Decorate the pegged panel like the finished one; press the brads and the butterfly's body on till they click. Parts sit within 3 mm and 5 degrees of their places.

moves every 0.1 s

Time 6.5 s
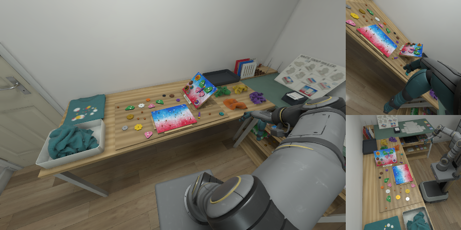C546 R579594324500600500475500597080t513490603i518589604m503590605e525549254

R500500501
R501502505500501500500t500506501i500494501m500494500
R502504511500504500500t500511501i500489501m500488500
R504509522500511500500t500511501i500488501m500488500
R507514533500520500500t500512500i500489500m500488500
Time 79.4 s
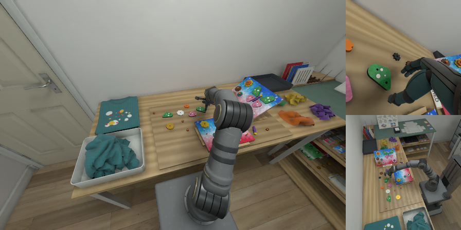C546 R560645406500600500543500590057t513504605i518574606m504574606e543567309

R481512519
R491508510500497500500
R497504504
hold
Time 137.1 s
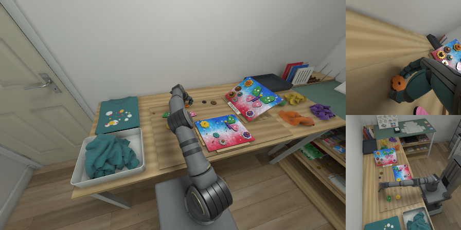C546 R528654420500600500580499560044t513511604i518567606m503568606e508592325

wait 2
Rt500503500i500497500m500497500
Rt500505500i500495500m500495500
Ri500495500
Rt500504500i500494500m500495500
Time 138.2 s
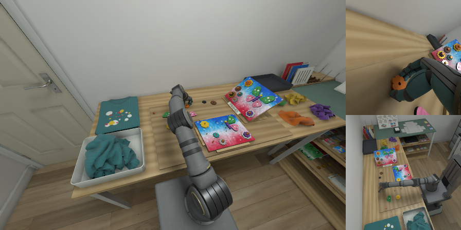C546 R528654420501600501580499560034t513514605i518561606m503561606e507592325

Rt501521495i500487496m500494498
R501499500
R501493500t502521495i499488497
R502483498500501500500t502517497i499490498
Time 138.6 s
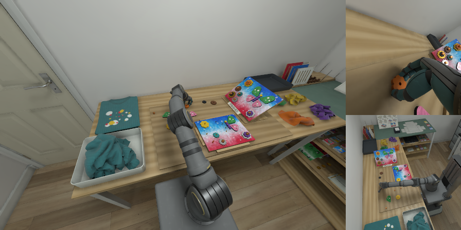C547 R528650420500600500580500560031t512516604i518559605m503560605e509588324

R505467492500505500500t502514498i499491499m501496499
R509457483500510500500i499491498
R517461467500517501500t501514497
R523474452500523501500t501515497i499490498m500495499
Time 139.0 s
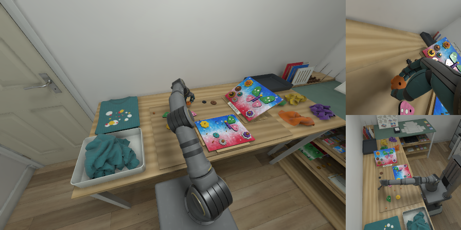C546 R531642415500600501586500551032t513515605i518560605m504560605e507585321

R529488442499523500500t501517496i500489497
R531497438499520500500t501519495i500488497m500494498
R532501437499513500500t501520495i500487497e494467462
R532502437499507500500m500493498
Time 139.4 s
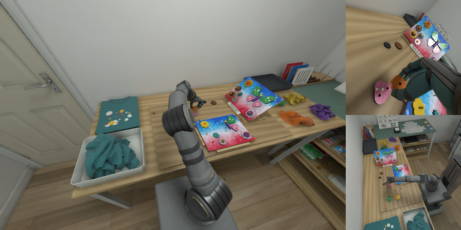C547 R541635394500600501595500530031t513516604i518560605m503560605e506568308

R532502438
R530503441
R523507453
R516510467
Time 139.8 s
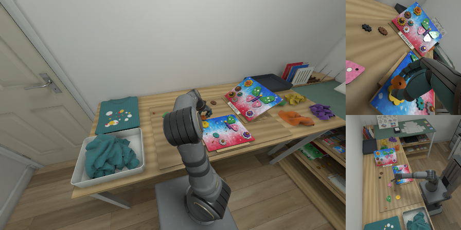C546 R550640376500600501596500527031t513516604i518560606m503560605e507562295

R509508482
hold
Rt502513498i499491498m501495499
hold
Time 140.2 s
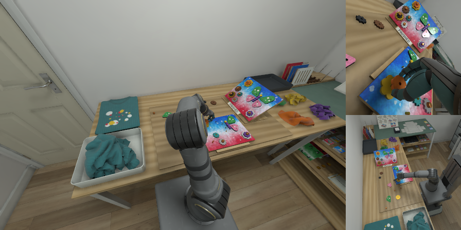C546 R552642370500600500596500527031t513516604i518560606m503561605e508561292

hold
R500501501500502500500t501514497
R501503502500505500500
R501505502500506500500
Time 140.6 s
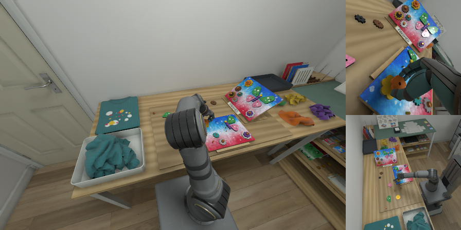C546 R553642370500600500597500525032t513515605i518560606m504560605e507561293

R500507501
R500507500
R501507500
R501507500
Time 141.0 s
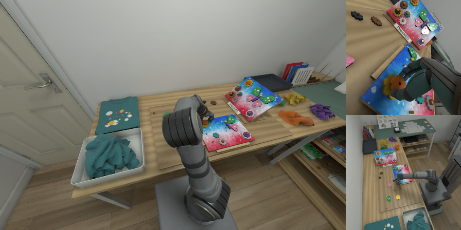C547 R553641370500600500597500522032t513515604i518560606m504560605e507558295

R500507500
R500507501
R500506501
R500505501
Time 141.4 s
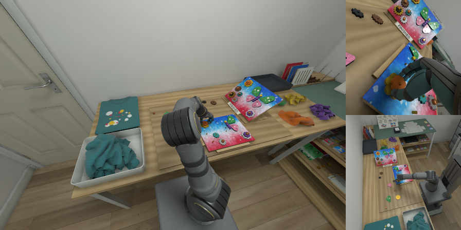C547 R553643370500600500597500523032t513515604i518560606m504560605e506559296

hold
hold
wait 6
Rt501507499i499495499m500498499
Rt499500500i500499500m500499500
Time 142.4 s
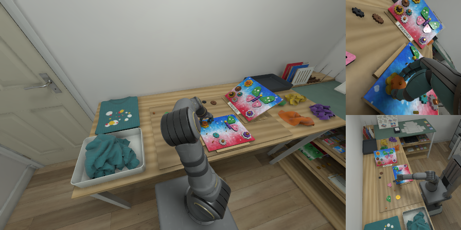C546 R552648370500600500598500522032t513515604i518560606m504560605e505564297

Rt500499500i500501500m500501500
Rt500499500i500502500m500502500
R500498500t500498500i500502500m500503500
R500495501t500498500i500503500m500503500
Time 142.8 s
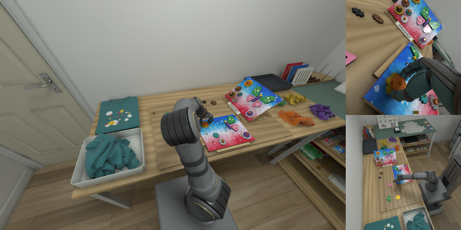C547 R553644370500600500597500523036t513513605i518562606m504562606e506559296

R500488501t500493500i500509500m500509500
R498482504500499500500t500489500i500513500m500512500
R490481517500491500500t500492500
R480485531500482500500
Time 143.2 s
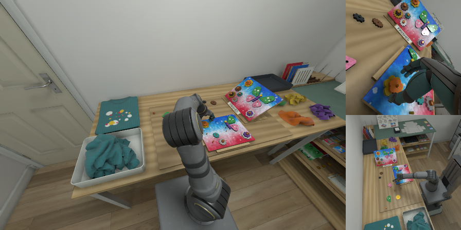C546 R551643372500600500597500524057t513504605i518574606m504574606e506562295

R473495543500477500500
R469504549500476500500
R469510550500478500500
R471513547500481500500
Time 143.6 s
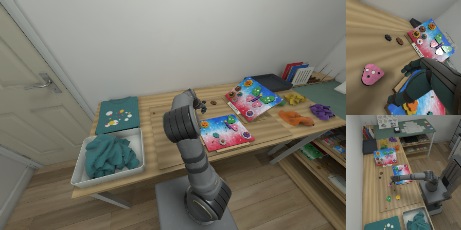C547 R543638385500600500588500548060t513503605i518576606m504575606e507562301

R478515535501487500500
R486516522501492501500
R494512510
R498506504
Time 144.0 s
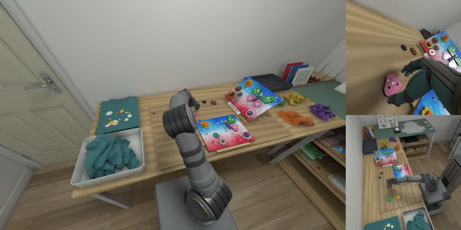C547 R536643397500600500580500560060t513503605i518576606m504575606e506567307

hold
R500500500500500500500
hold
R500501500
R501504500
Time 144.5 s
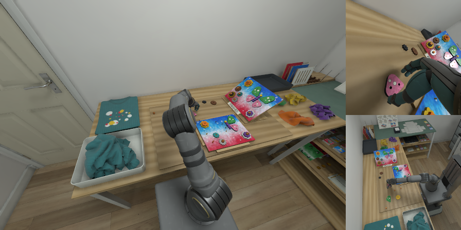C547 R536644397500600500579500561060t513503605i518576606m504575606e506567307

R501508499501501499500
R501511499
R500513499
R501512500
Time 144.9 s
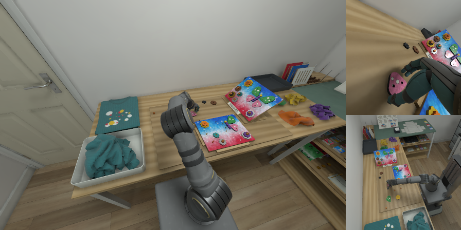C547 R536648397501600501580499560060t513503605i518576606m504575606e505568308

R501511500
R501507501
R500505500
R500502500
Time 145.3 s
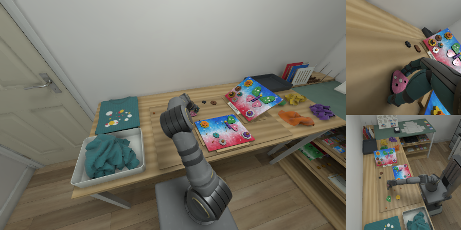C547 R536650397501600501580499560060t513503605i518576606m504576605e504570309

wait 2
Rt500505500i500497500m500495500
hold
Ri500497500
Rt500505500i500496500m500495500
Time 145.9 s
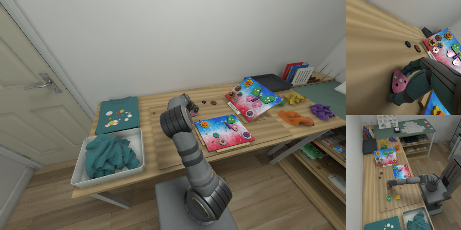C547 R536650397501600501580499560054t513505605i518573606m504572605e504570309

Rm500495500
Rt500505500i500496500m500495500
Ri500496500m500495500
Rt500499500i500496500m500499500
Rt500504500i500499500m500499500
Rt500513499i499495499m500497499
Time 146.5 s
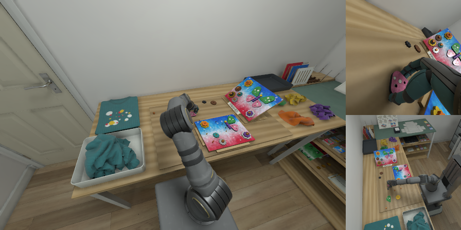C547 R536650397501600501580499560049t513507605i518568606m504568605e504570309

Rt501520498i499490499m500494499
Rt501521497i499489498
R501498501t501521497i500487498m500492498
R502491500t501521497
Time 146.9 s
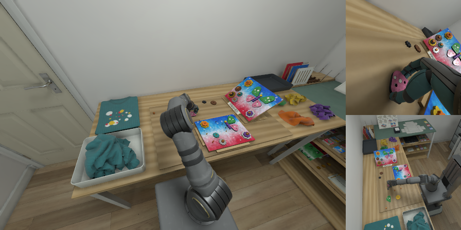C547 R536650397501600501580499560045t513509604i518568605m504567605e504569309

R506481500500497500500
R513468498500491500500
R525466497499483500500
R537473495499473501500
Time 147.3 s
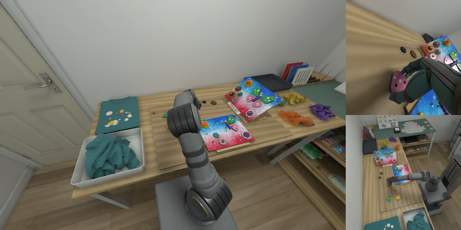C547 R541640396501600500572500570045t513509604i518567605m504567605e509564306

R545484493499467501500
R550492490500463501500
R550496486500463500500
R549499481501464500500e557490484
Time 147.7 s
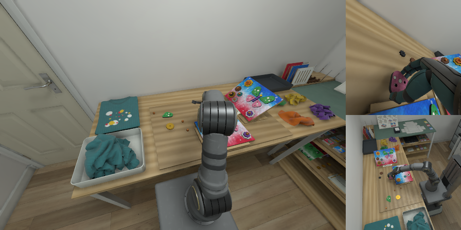C546 R557642392499600499537501593045t513509604i518567605m504567605e528560301

R547500476501464500500
R546501468501464500500
R544500460501464500500
R539499452501465500500
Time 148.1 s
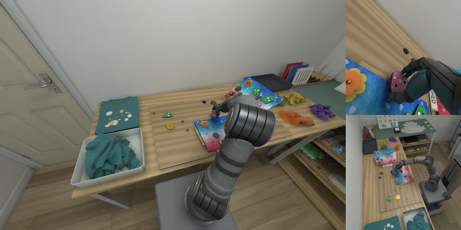C546 R572643380500600499496501600045t513509604i518567605m504567605e544559294

R533500448501467500500
R528501446500470500500
R523504451500476500500
R516507462499483500500
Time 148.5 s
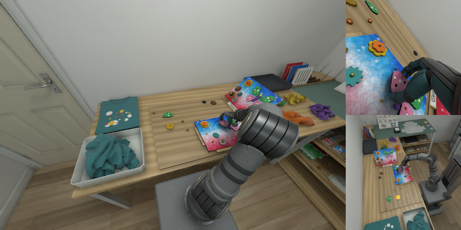C546 R581643363500600501463499593045t513509604i518567605m504567605e550558287

R510508475499490501500
R505506488
R503503495499498500500
R501501499
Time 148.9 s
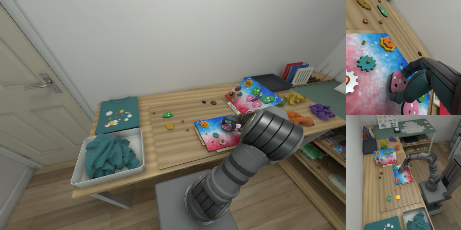C546 R583645358500600500457500590045t513509604i518567605m504567605e552558286

hold
hold
R500501501500499500500
R500503502500497500500
R500504502500496500500
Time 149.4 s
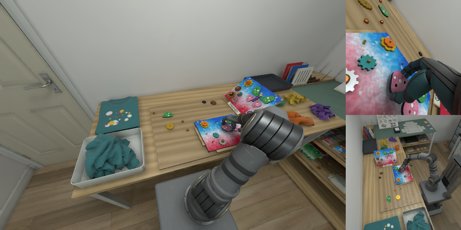C546 R583646359500600500456500590045t513509604i518567605m504567605e552559287

R500505502
R500506501
R500506501
R499506501
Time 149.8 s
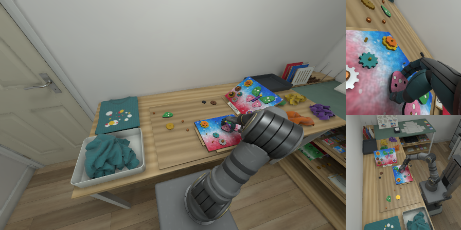C546 R583647359500600500454500589045t513509604i518567605m504567605e554559288

R499505500
R499505500
R500505500
R500505501
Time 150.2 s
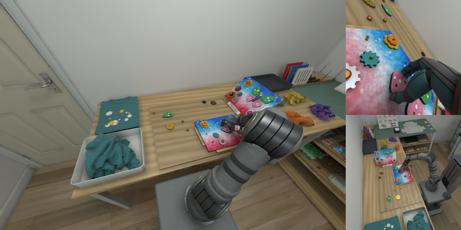C546 R583649359500600500454500589045t513509604i518567605m504567605e554560288

hold
hold
hold
Rt501513499i500493500m500496500
R500499500t500502500i500499500m500499500
